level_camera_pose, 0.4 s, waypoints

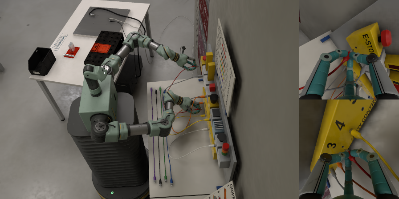R 155 1678 1217, 78 62 -1, -62 78 2, 8, tips 0 -8 143, 13 5 145, -13 5 145. L 149 1514 1470, 78 63 4, 63 -78 4, 8, tips 0 8 143, 13 -5 145, -13 -5 145. Base. Camera 2553, -8 78 62, 99 11 0
R539920554578562499438578502008t500500500i500500500m500500500 L537879617578563504563422504008t500500500i500500500m500500500 B500500500

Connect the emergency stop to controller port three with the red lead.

R539920554578562499438578502000t500505497i485494492m515495492 L537878617577563504563423504000t500496498i485507492m515506492
